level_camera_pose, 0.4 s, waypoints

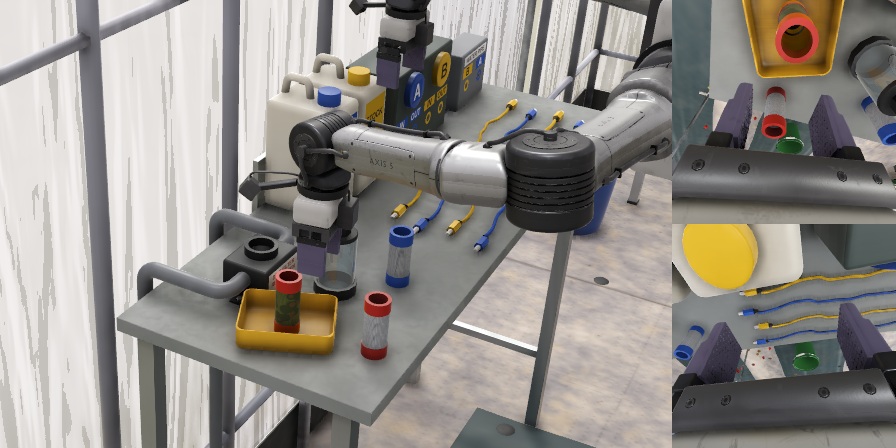R 152 719 1820, 0 100 0, 47 0 88, 94. L 20 804 1332, 0 100 0, 30 0 95, 56. Camera 948, 3 49 87, 100 -5 0
R538680705500600500547500588094 L505701583500600500530500595056

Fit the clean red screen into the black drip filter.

L527707576500600500530500595056
